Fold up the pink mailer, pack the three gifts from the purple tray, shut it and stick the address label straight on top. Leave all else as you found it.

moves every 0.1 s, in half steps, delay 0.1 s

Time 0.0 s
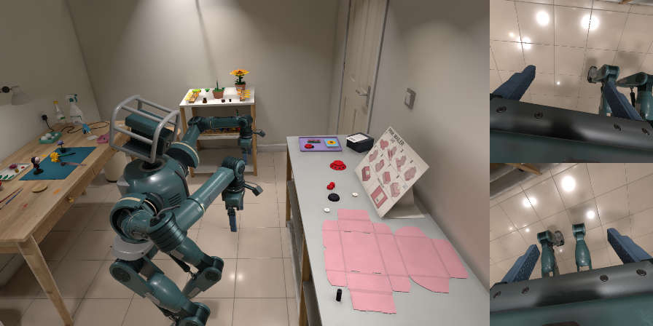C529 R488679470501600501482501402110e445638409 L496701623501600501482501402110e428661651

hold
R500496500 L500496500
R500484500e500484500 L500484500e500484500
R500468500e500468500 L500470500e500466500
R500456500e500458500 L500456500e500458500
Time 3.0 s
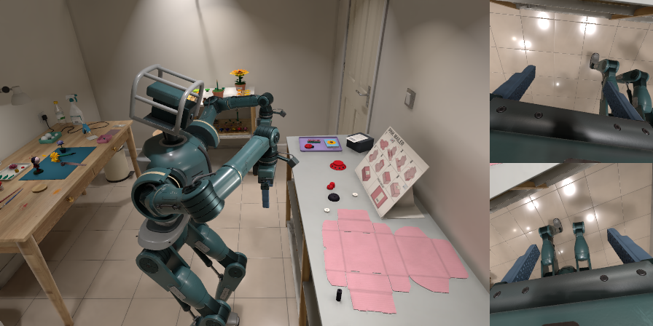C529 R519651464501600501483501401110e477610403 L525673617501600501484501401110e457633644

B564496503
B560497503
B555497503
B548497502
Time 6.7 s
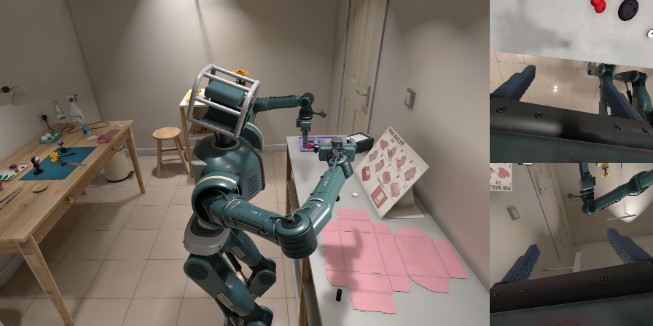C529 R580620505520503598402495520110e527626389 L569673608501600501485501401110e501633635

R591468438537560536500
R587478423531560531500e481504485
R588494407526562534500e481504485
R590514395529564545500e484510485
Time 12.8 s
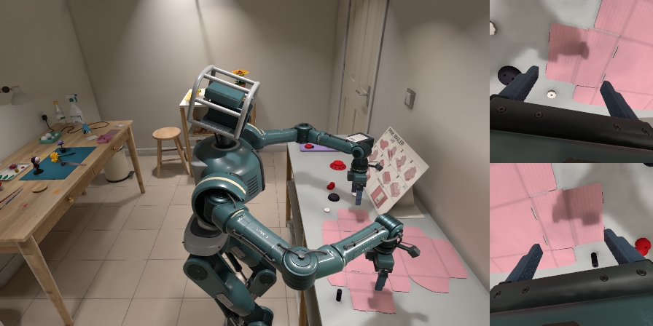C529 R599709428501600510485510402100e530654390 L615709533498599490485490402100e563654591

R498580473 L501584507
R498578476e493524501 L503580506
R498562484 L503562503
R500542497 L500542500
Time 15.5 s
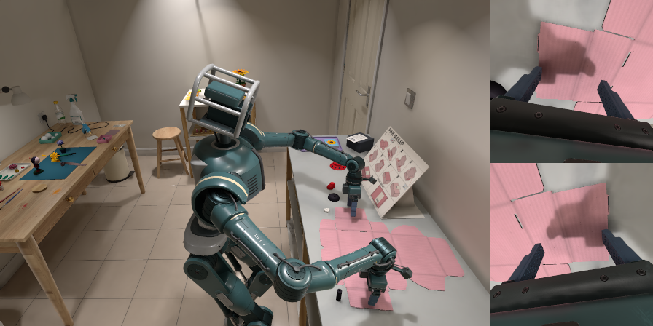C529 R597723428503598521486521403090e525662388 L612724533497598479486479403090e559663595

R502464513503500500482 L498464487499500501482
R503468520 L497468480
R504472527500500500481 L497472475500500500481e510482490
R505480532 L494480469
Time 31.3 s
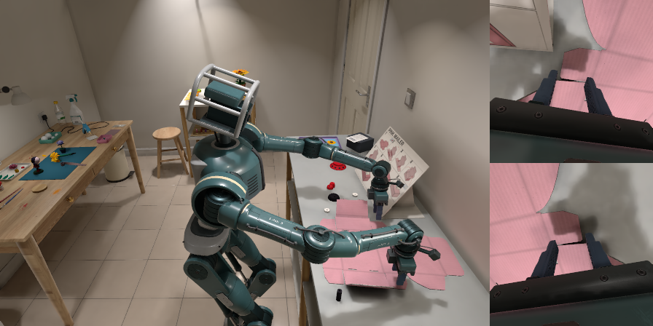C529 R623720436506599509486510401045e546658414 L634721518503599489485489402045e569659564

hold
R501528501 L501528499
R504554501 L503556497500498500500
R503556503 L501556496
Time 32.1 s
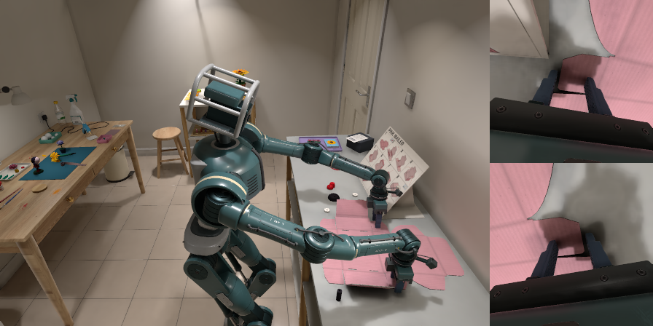C529 R623731437506599509486509401046e547663419 L635731517504599489486490402045e568663559

R503502517 L498502484e501494493
L500502489
R502500510 L498500490
R502496510504498499500 L498496490
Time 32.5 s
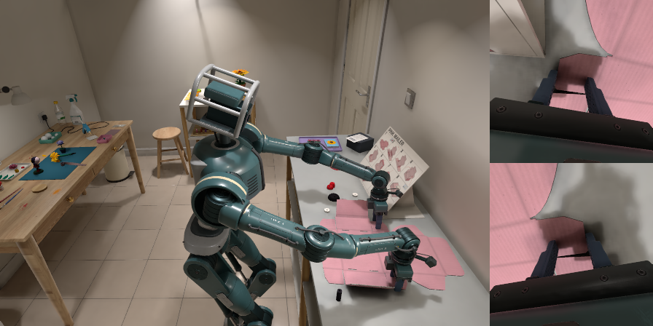C529 R623731438506599508486509401046e547663420 L634731516504599490486491401045e569663558

R500490508 L498490490
R502484510506498500500 L498484490494502500500
R502480510506500500500 L498480490492502500500
R502476513507500499500 L497476489492502500500
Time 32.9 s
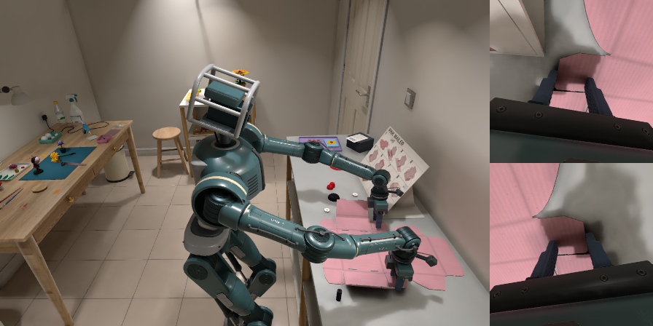C529 R623729438506599509486510401046e547662419 L634729516504599489486490402045e569662559

R502472516510498498500 L497470483490500502500
R502466521511498497500 L496466479490500502500
R503466525510498498500 L496466476490502502500
R502478521508500500500 L496478479
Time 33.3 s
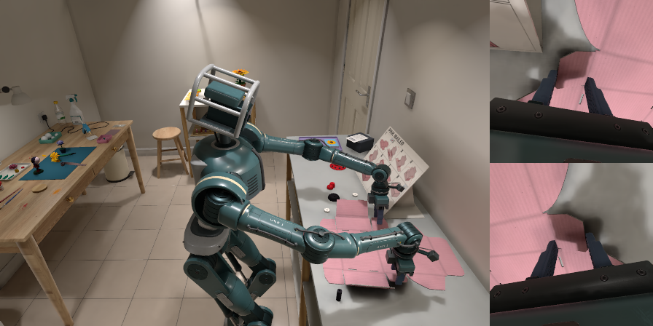C529 R624723440507599514487515402046e547661416 L634723514503599484486485402046e569660562

hold
R500502508 L498502490496500501500
hold
hold
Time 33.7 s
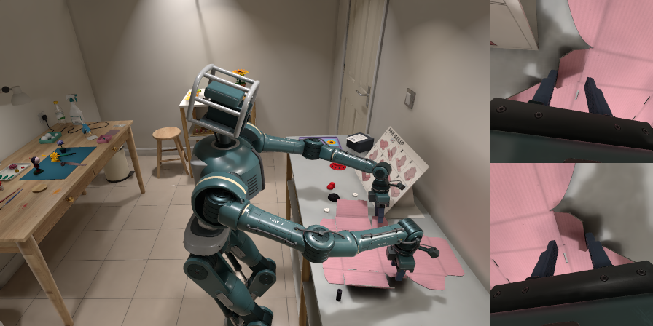C529 R624720441507598516487517402046e547660416 L634721513503598483485483403045e569659562

R498510490510498498500 L502510510490500502500
R496520473517498497500 L503520525483500503500
R497538475517500497500 L503538525483500503500
R498546490516500498500 L502546510484502502500
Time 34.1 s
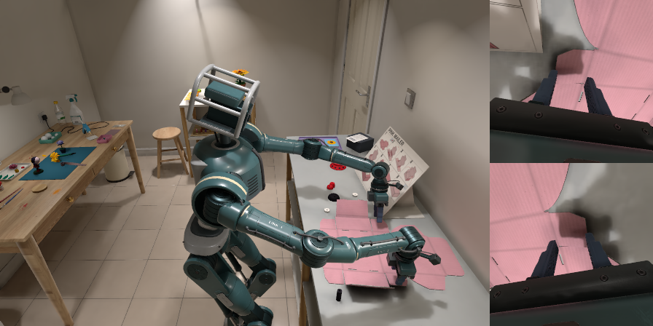C529 R623723438508597523488524404045e545661413 L635724516502597475485476404045e569661565

R501530507516500498500 L500530494484502502500
R503504514513500498500 L498504484487500502500
R502478516507500496500e497490486 L497478483493500499500
R500464517501500496500 L496464484497500497500
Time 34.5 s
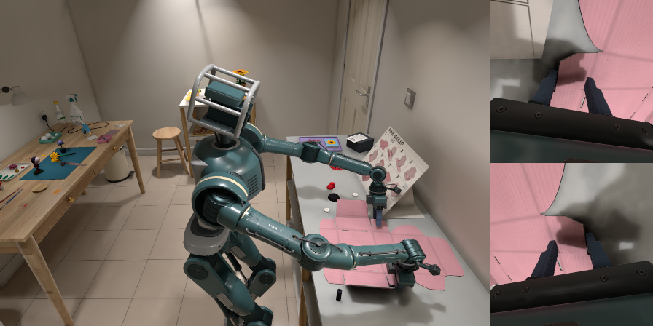C529 R624728439510594532488533406046e544666414 L634728515500594466485467407045e567666566

R502458527500498494500 L494458475499500496500
R505462535500498494500 L494462463497500494500e506478506
R506468548500500494500 L492468451497502494500e504484493
R506478557500500494500 L490476445500502494500e504492482
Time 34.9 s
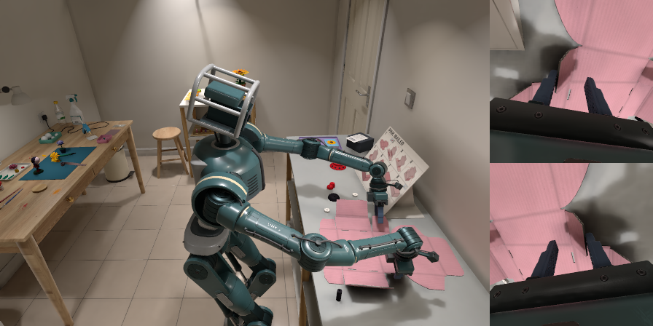C529 R624719445513594532490534406045e544662411 L633720509504594465484466407045e568662568

R508488558 L490486442500500497500e504496470
R508496555 L492496445e504496465
R509512551 L494512449
R507526547 L494528455
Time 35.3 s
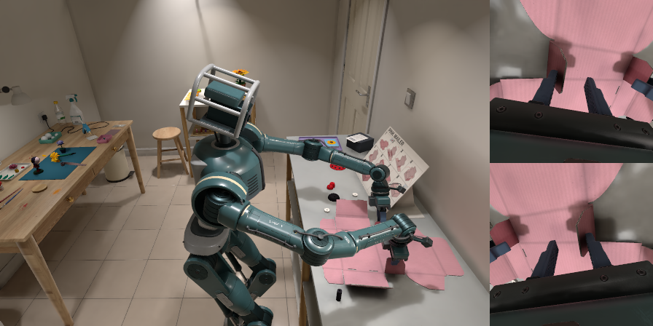C529 R626717458515593532491534406045e546661415 L632718497506593465483466407045e569661562

R505542535 L495542465
R504548524 L497548475
R503536514 L498536487
R501512504 L500512497
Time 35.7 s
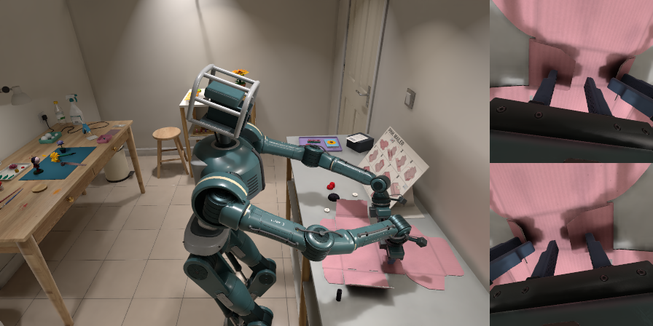C529 R627726465515593532491534406045e548665422 L630726490505593465483466407045e568664554

R497462486494500500500 L500462514504500499500
R491420469490502502500 L499418533510498498500
R474406455486502503500e491448444 L488406550516498498500
R453420451484502504500e484452434 L471420561517498500500
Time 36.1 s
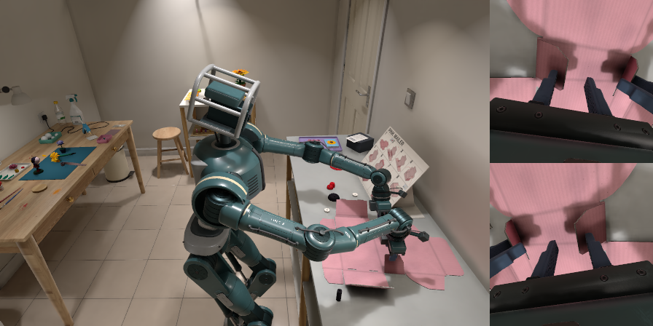C529 R626716461515595527490529405045e548662419 L630716494507595469483471406045e569661558

R426454453486502509500e467472423 L443456567516498504500e496470583
R402486457490500510500e454490416 L420488570513500507500
R391502460492500511500 L407504569511500508500
R388506463492500511500 L403508567510500510500
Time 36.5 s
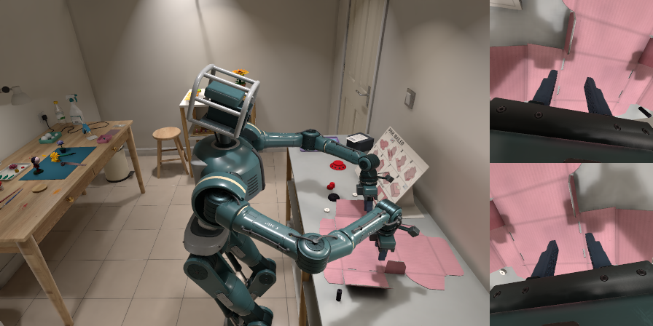C529 R609707451510598518488519403045e541655403 L617708508505598480485481403045e568655575

R387514470493500510500 L400514562509500508500
R387522476493500510500 L399522555510500507500e468502570
R387526481493500510500 L397526548510500507500e468502561
R394526488494500509500 L403526542509500506500e469506551
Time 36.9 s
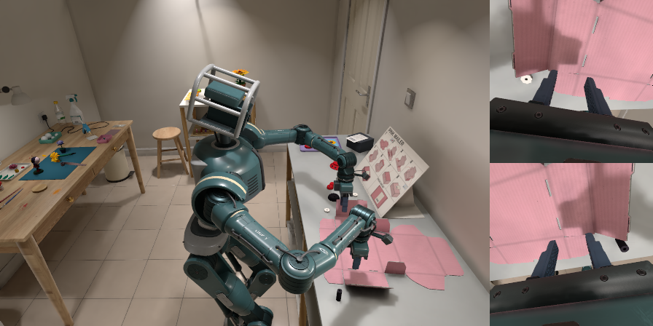C529 R585710445504599512486513402045e528655388 L596710521501599487486487402045e562656593

R432520495 L438518526
R476508499 L477508509
hold
R500502500499500501500
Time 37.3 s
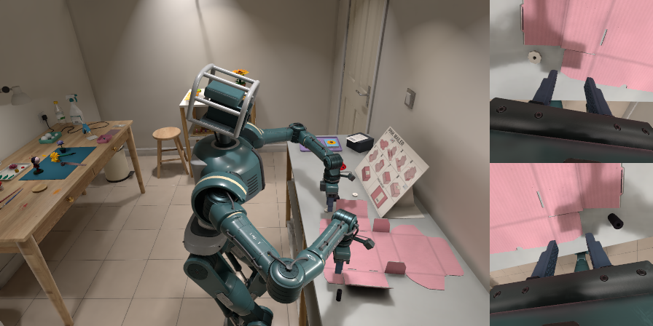C529 R574713444502599510486511402045e521656383 L585713525499599490486490402045e557657600

R500500500
hold
R500504500 L501504499
R500530500 L501528499
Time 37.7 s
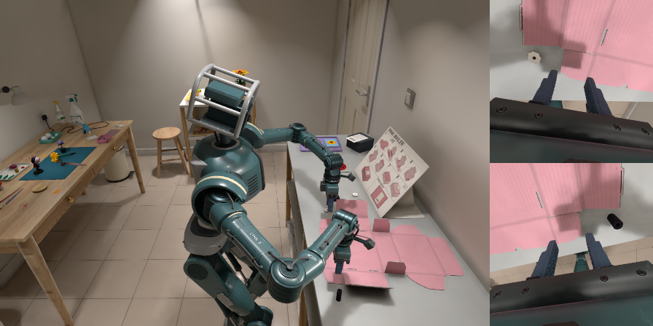C529 R574713444501600510486510401045e521656383 L585714525499599490486490402045e557657600

R500556500 L500556500
R500568500 L499570499
R500566500 L499566499
R500552503 L500552497
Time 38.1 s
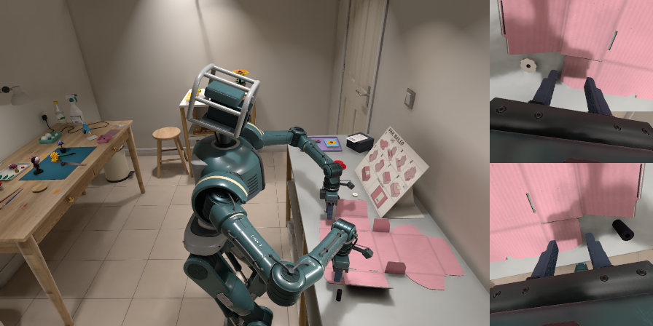C529 R574725443501600510486510401045e521660384 L585725525499599490486490402045e557661599

R500534506 L501534496
R501518507 L499516493
R502506510 L498506490
R502502513 L497506486499500501500
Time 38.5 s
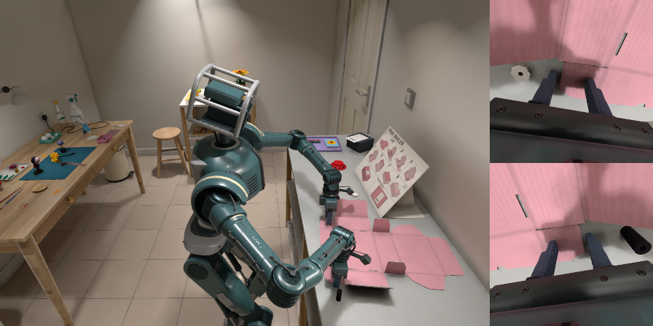C529 R574731444502600509486509401046e521664385 L585731524499600491486491401045e557665598

R502502513 L497504483
R502500510 L497504483
L497502489
R500494506 L497498492
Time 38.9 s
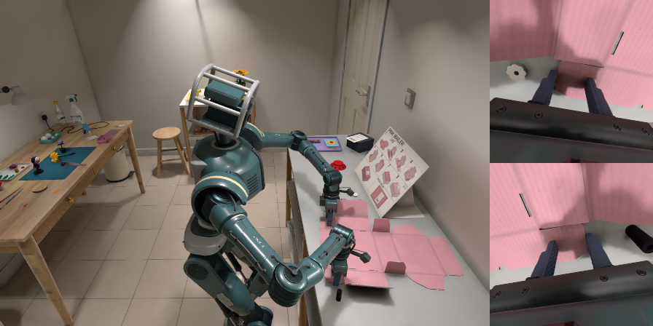C529 R574731446501600509486509401046e523664386 L585731523499600492487492401046e558665596

R500490506506500500500 L497492492
R500484506 L498486490493502501500
R500482508506498500500 L498480490e501488504
R502476513507498499500 L497476489492500500500e500486508
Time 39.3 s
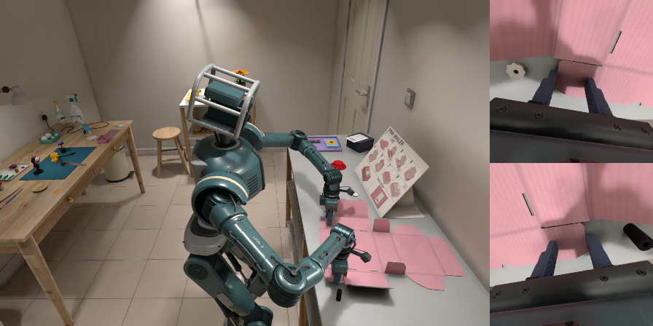C529 R574729446501599510486510402046e522664386 L585729523498599490486490402046e558665596

R503470514510500498500e499484493 L497472486490500502500
R503466520511500497500 L496466479489500503500
R503466523511500497500 L496464476487502502500
R502478521 L496476479
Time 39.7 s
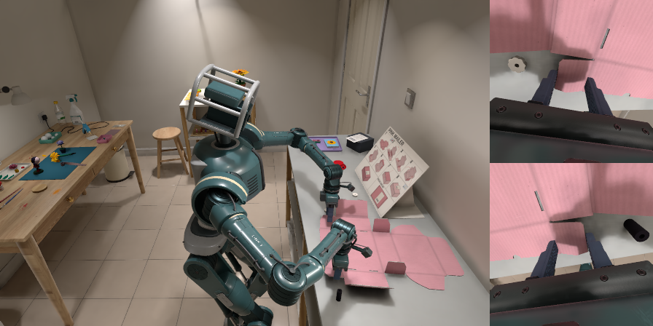C529 R574723447502599514486515402046e522661385 L585723521498599485487485402046e558662598

R502492513506498500500
R500500508 L498500490496500501500
hold
R499504504 L499504496
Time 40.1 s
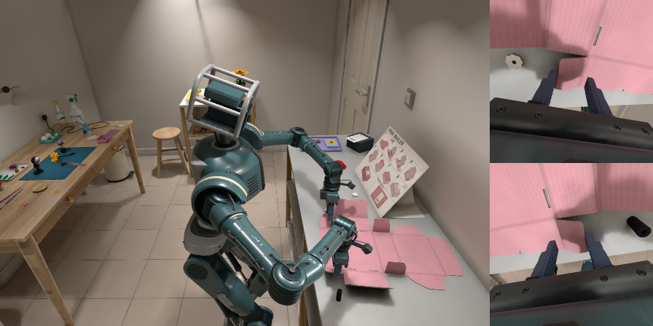C529 R574720449503599516486516402046e522660384 L585721520498599484486483402046e558661598

R497510489510500498500 L500510511490500502500
R496520473516500498500 L503520525483500503500
R496536476518500498500 L503536523483500503500
R498546490516500498500 L500544508483500503500
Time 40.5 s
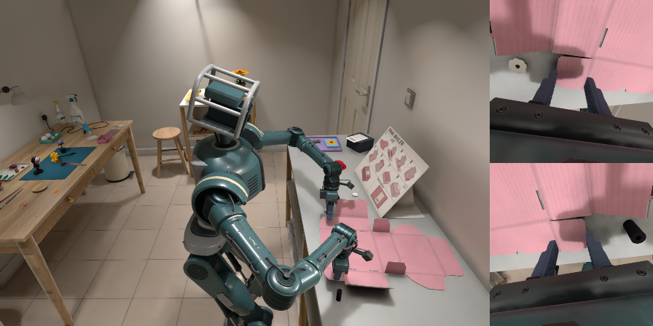C529 R574724445503597523486523404045e518661382 L585724523497597476487476404045e555663602

R501530504514500497500 L499530493484500502500
R503502514513500498500 L500504486487500502500
R503478517508500500500 L498480482
R503466517503500500500 L497466483497500500500
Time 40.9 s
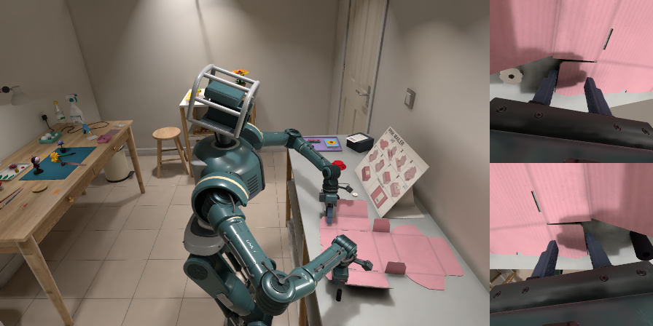C529 R574728446504594533486533407046e514664380 L585729522495594467487467407045e551666605

R503460528 L494458472
R503460537 L494460463
R506468548 L494468452
R509476556 L492476445e528490463
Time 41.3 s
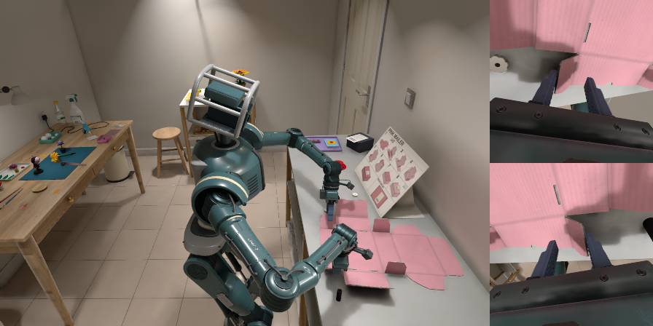C529 R575720452505594533487534407045e517663382 L584720516495594466487466407045e554664603

R508486558 L491486444
R508496555 L492496445
R509512551 L492512448
R507528547e527512529 L493528453
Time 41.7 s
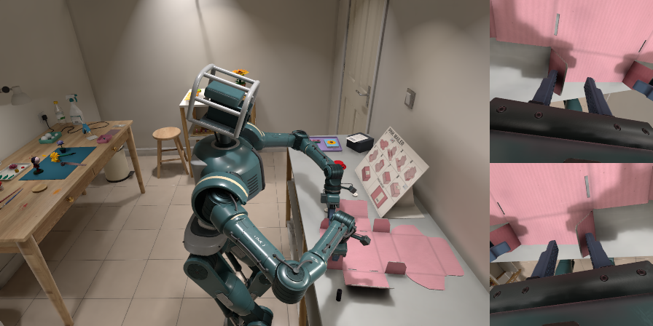C529 R577718465504594533487534407045e525664388 L582718504495594466487466407045e559664594

R505542535 L493542465
R503546523 L496546476
R502536513 L498534487
L500516494500500497500
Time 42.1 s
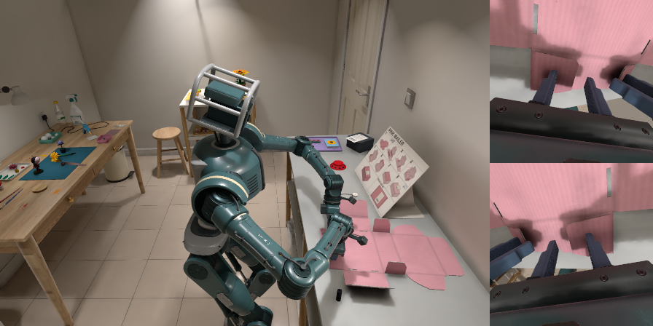C529 R578726472504594533487534407045e529667393 L581726497495594466487466407044e561668587

R499482496 L500488503503500477500
R498456487497500500500 L500466514505500458489
R497442483494500500500 L503462531508498449500
R498440482493500501500 L506472545512494448479
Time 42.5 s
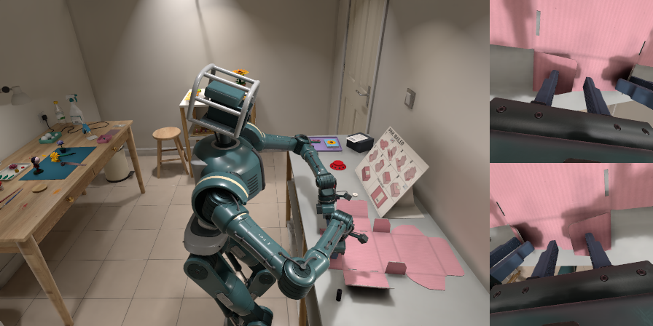C529 R578721470505595532487532406045e529666393 L581723499515594469481473406037e561667588

R500440480490500502500 L509488554512492448500
R498444479490498502540 L510500552509492448490
R501454484490490499540 L507504535505492458500e487514516
R504466490493482496540e510474501 L504504518504494467500e494514500
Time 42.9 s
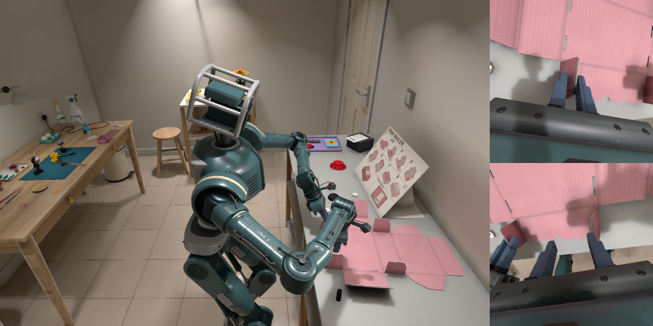C529 R577708466504597526488526404054e530660391 L583721510551583479479488403015e558666595

R510482496496476496538e510480504 L506502508504494470500e497520492
R511494500497472494500 L501502507504494470500e497524489
R510502504499470493500 L501504504503494469500
R513502504499472493500 L504504501501494467500
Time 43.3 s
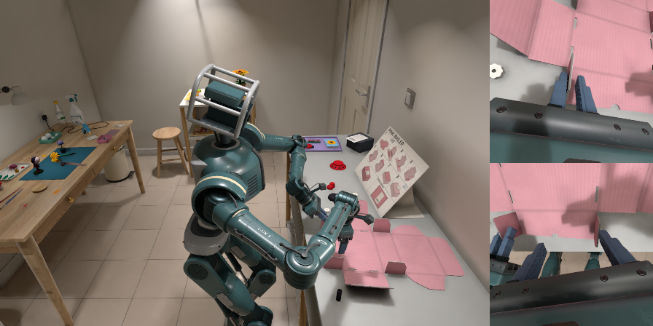C529 R579705465503597523507523403090e532656392 L583721512569570483481495402015e557670594

R513502504499472493500 L503506500500492466500
R513500504499470493500 L500506500500492469500
R511500503499470493500 L500502500500496480500
R511500503499470493500 L503500500501498493485
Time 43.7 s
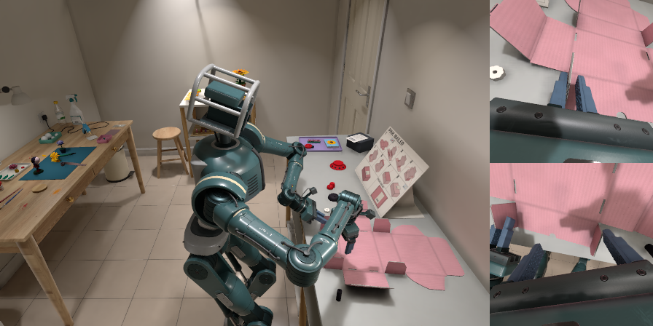C529 R582705466503597523529521407096e533656394 L583722512584553488486500401015e555678590

R511500506499470493500 Le504496496
R511500506499470493500 L500500500500500503500
R511502503499472493500 L507496499503500520500
R511502503497472494500 L513492498507500541500
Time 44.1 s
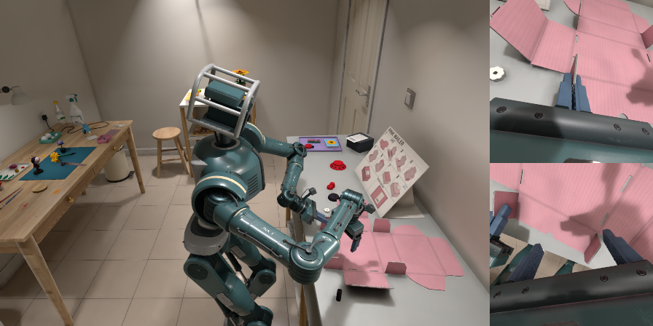C529 R584705467503597522550518416096e535656396 L584722512584553488486500401002e556678589

R513502504499470496500 L518492498509502551500e518454507
R513500504500470494500 L518494498508500552500e520454503
R511500503499472493500 L518496498508500552500e518460496
R511500503499472493500 L518498498508500552500e517466489
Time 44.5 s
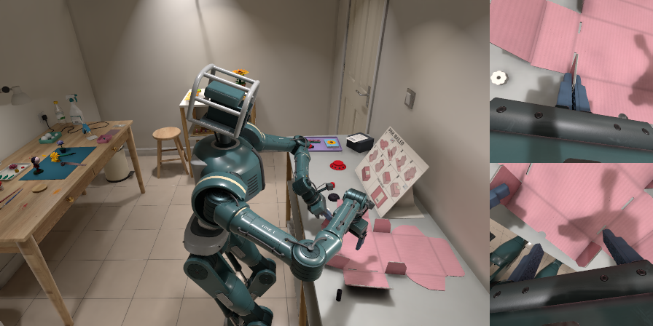C529 R586705468502598522568514429096e537656398 L588720511560580491486500401002e559669590

R513502504499470493500 L520500497508498552500
R513500504499470493500 L520502497509498554500
R513500504499470493500 L518506498510500552500
R513500504499472493500 L518508498509500551500
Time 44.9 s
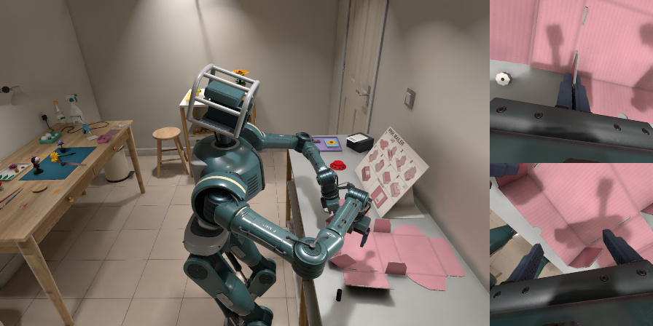C529 R589705469503598521583509445096e538656399 L592719510525597496486500401002e563663587

R511502506499472493500 L518510498509498551500
R513502504499470493500 L520512497509498551500
R513502504500470494500 L520514497510500549500
R511500503500472494500e506490506 L517514497509500548500
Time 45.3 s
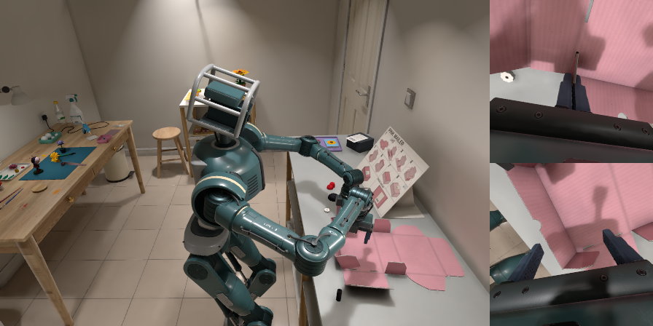C529 R592705470503598521594504465096e540656401 L596720510487599501486499401002e566663576

R510500504500474494500e504490504 L516516498509500542500
R510500504497476494500e504498507 L513516498507500538500
R507500501499482496500e504502507 L510512498507500530500
L506508500504500516500
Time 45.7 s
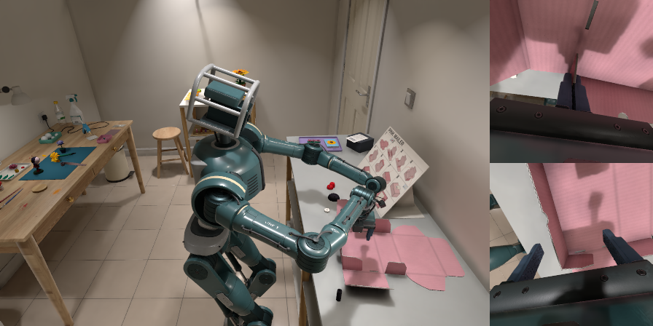C529 R594705471503598520599500484096e541654403 L599723509456589506486499401002e568663558

R501500499500498500500
hold
hold
R504524521 L500502500
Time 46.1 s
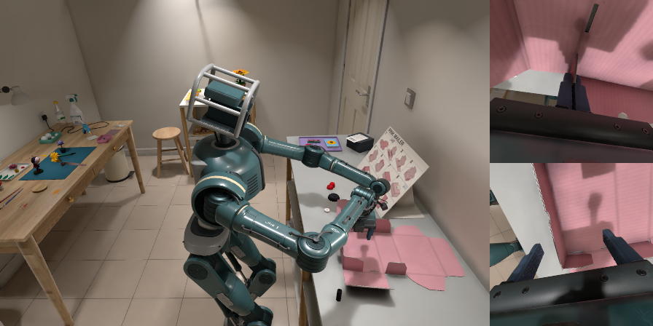C529 R594705470503598520599500486096e541655403 L600723509452588506486499401002e568663552

R509550540 L501502499500500500500
R510566541
R510568530501502499500
R511572517
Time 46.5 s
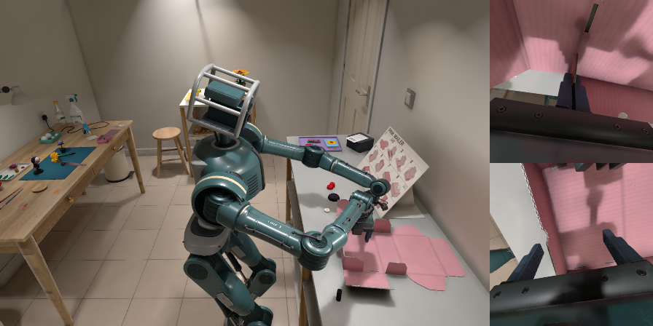C529 R596716477503598520599500486096e543659409 L600723509452587506485499401002e568663551

R513572504500500500500
R511564500500500503500e503524520
R507552499500500506500e503518520
R504530499501500504500e502514513
